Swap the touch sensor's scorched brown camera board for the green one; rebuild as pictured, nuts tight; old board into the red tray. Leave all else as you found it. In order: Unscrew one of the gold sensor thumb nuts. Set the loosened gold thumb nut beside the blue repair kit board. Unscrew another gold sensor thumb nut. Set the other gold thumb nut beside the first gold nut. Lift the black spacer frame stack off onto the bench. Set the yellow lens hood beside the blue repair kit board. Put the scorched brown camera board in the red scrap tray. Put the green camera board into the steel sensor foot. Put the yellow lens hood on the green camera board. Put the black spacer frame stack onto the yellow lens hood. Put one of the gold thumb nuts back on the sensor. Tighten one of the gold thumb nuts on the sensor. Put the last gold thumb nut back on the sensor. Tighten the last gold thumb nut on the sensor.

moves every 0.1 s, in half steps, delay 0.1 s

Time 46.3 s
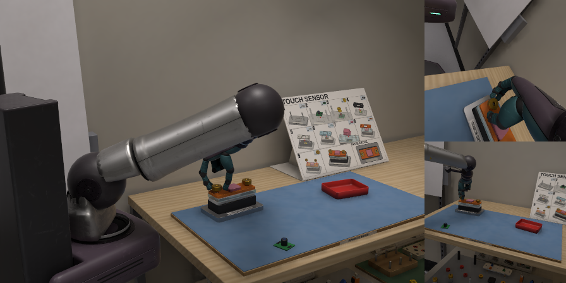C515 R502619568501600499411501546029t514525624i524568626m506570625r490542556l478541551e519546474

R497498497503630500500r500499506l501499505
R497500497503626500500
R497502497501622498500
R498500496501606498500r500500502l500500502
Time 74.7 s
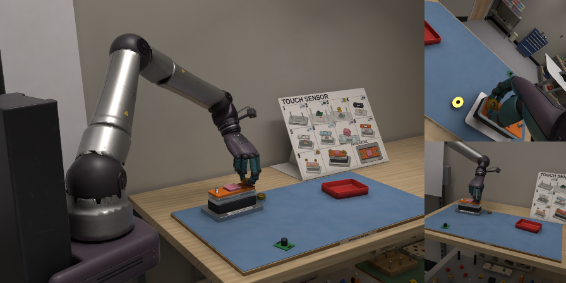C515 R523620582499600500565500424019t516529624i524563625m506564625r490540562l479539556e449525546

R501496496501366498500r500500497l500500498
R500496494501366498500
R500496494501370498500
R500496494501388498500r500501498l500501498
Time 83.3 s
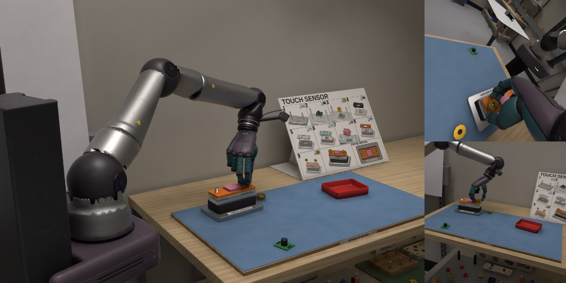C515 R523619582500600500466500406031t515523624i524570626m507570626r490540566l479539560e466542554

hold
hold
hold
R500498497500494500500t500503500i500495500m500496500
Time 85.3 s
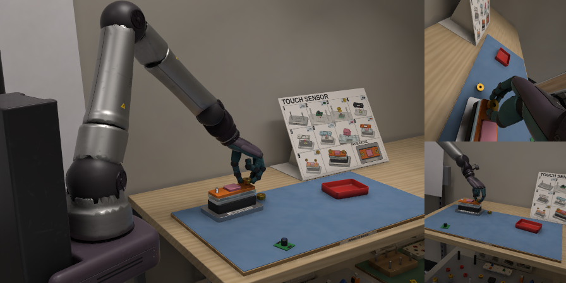C515 R523619583499600500591501541020t516529624i524563626m506564625r490540558l479540553e453507523

R501498493500428500500e591486423
R501498493500434500500
R502498491500438500500r500502499l500501499e603504414
R502498491502440501500e608514408
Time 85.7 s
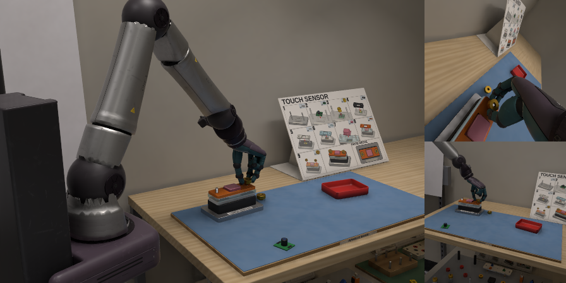C515 R523619583500600499570501571020t515529624i524563626m506564625r490541556l478541551e465505513

R504498493502438501500e613526406
R504498493502432501500e623542400
R504498493502422501500e630560395
R504498493502414501500
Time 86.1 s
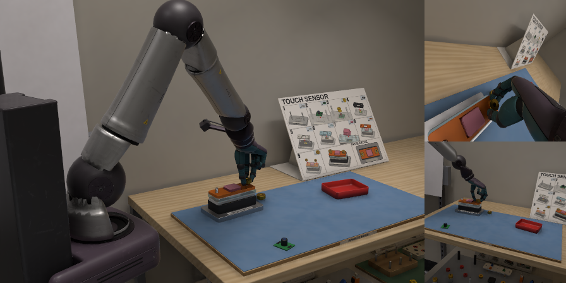C515 R522619582501600499538501592020t515529624i524563626m506565625r490543556l478542551e483509498

R505496494503400503500
R505496494503384503500
R507496495503374503500
R507496495502370501500
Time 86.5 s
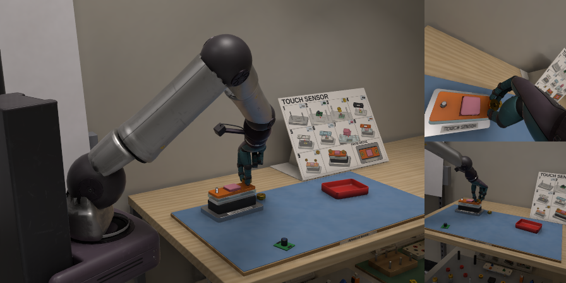C515 R522619582501600499478501598020t515529624i524563626m506565626r490543556l478542551e506525482

R505496497502368501500
R507496498502368501500
R506496500500368503500
R504496498499368502500
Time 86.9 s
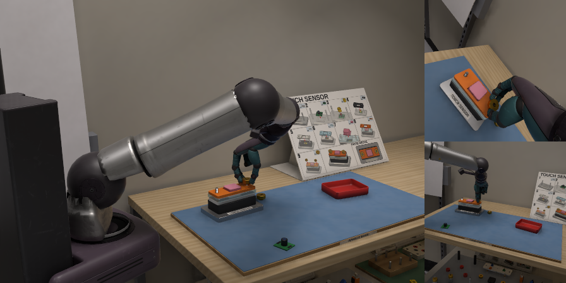C515 R523619582501600500416500554020t515529624i524563626m506565626r490543556l478542551e520546486

R503498500500366500500
R503498500500368500500
R502496501497386500500
R500496500497410500500
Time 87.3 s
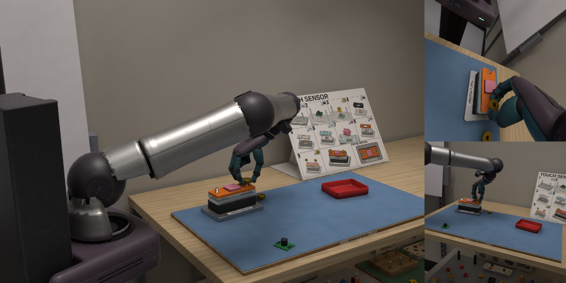C515 R523619582500600501404500471020t515529624i524563626m506565626r490543556l478542551e518557512

R500496500497444500500
hold
hold
hold
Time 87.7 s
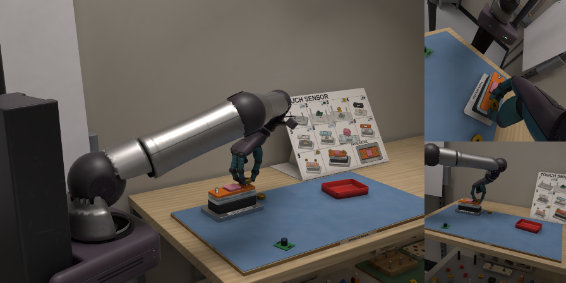C515 R523619582500600500414499449020t515529624i524563626m506565626r490543556l478542551e516558518

hold
R498498499
hold
hold
hold
R498498499
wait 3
R498498499500510500500t499513496i499491497m500492497
R498496499501526498500t500505499i500497499m500497499
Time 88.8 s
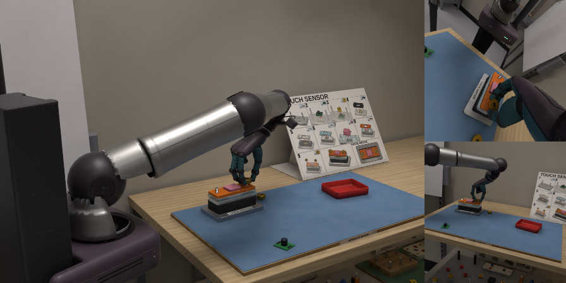C515 R523619582500600499413499450020t514529624i524563626m506565626r490543556l478542551e516558518

R500496500501550498500t500499500i500501500m500501500
R500496500501574498500t501497500i499504500m500503500
R500498497500598500500t500495500i499505500m500505500
R500498497502616501500t500496500
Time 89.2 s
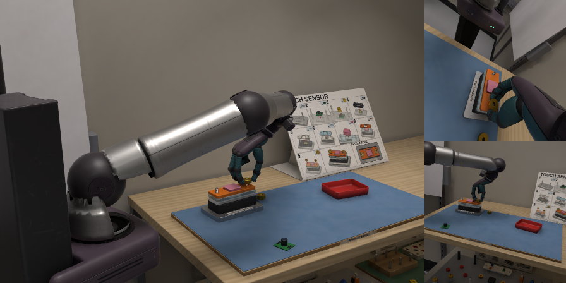C515 R523619582501600500402501478025t514527624i524566626m506568626r490543556l478542551e518557513

R500498494502626501500t500498500i500502500e515458377
R500496494502630501500i500503500r500499502l500499501
R498496496502630501500i500502500m500499500
R497496497502630501500m500499499r500498506l501498505
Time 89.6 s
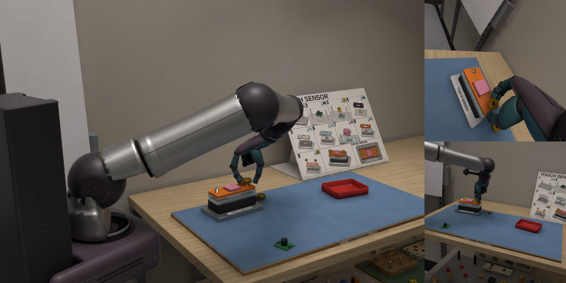C515 R524619582501600499418501557032t514524624i523570626m506571626r490542557l478541551e519546489

R497500497503630500500r500499504l501499504
R497500497503630500500l501499506
R497500497501630498500t501500500i500499500r500500502l500499504
R497500497501626498500r500500502l500499504
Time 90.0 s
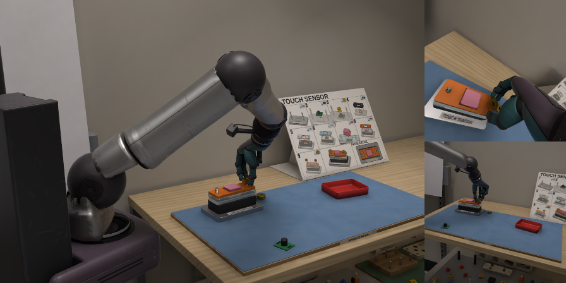C515 R523619582500600499481501598031t514524624i523570626m506570625r490541561l479540557e507527482

R498498496501610498500r500500502l500500502
R500496497503590497500r500500502
R501496496501576498500r500500502e381436588
R500496497501570498500r500500502e384454591
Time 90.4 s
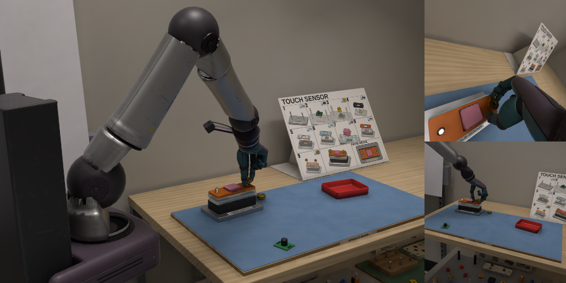C515 R523620582499600499539501592031t515524624i523570626m506570625r490541564l478539559e486510496

R500496497501566498500
R498494499500562497500e386478592
R500494500500560497500
R498494499500562497500e398500581
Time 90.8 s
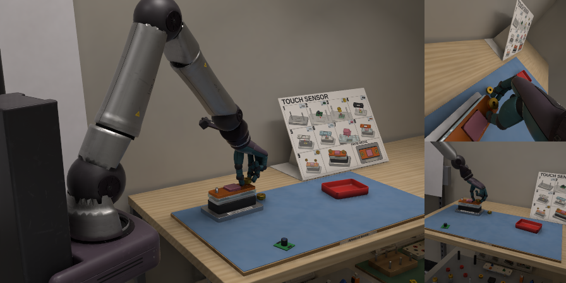C515 R523620582499600500570501571031t515524624i523570626m506570625r490541565l478539559e467505511

R500496497498572499500
R501496498498586499500e403520581
R501496498500598497500
R503494500498612496500
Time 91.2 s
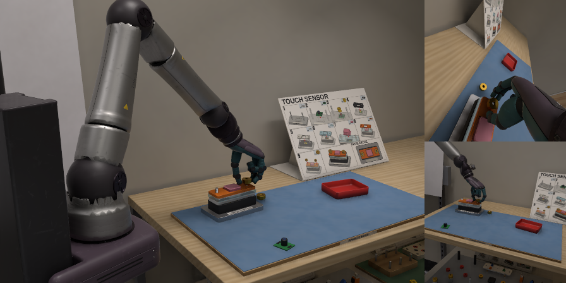C515 R523620582498600500592502538031t515524624i523570626m506570625r490541565l478539559e455507521

R501496498498622496500
R500496500497628497500e471564588
R498498499498630499500
R498498499497630500500
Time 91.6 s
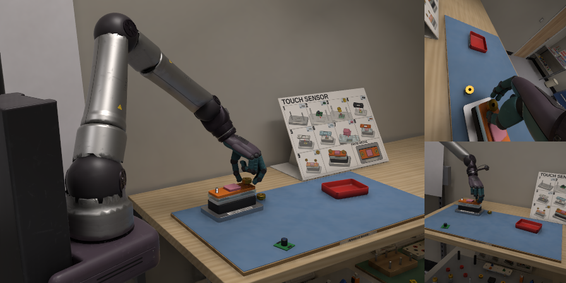C515 R523619582500600501595500468031t515524624i523570626m506570625r490541565l478539559e444515536

R497500497497630500500
R497500497499630502500
R498500496499630502500
R500498497499630502500
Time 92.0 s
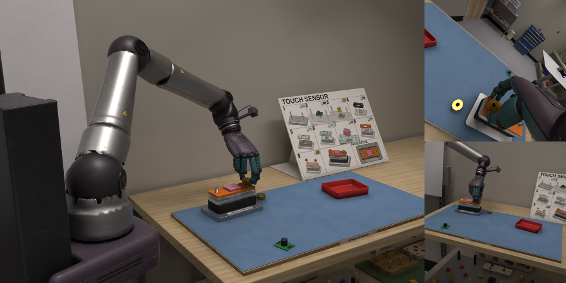C515 R523619582501600501536500407031t515524624i523570626m506570625r490541565l478539559e451531551

R500498497497622503500
R500498497499602504500
R498498496500574503500
R498498496500542503500
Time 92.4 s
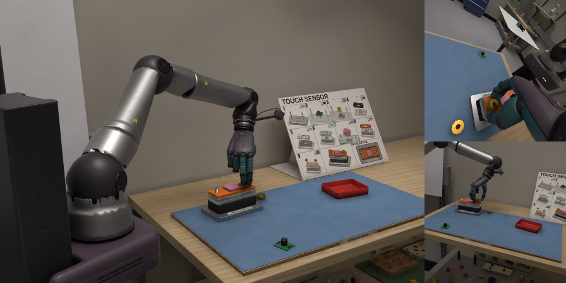C515 R523619583501600500479500402031t515524624i523570626m506570625r490541565l478539559e462540555

hold
hold
hold
R500500497500496500500t500503500i500495499m500497500
R500500497500486500500t500504500i500494499m500495500
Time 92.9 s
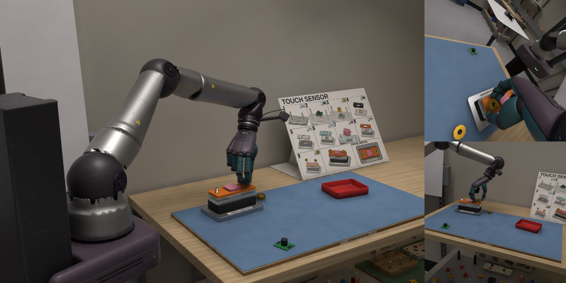C515 R523619582500600500466500406031t515524624i523570626m506570625r490541565l478539559e466543555

R500500497500466500500i500494500
R500498497500444500500t500504500i500501500m500495500
R500498497500414500500t500499500m500498500
R500496497501390498500t500506499i500497499m500497499
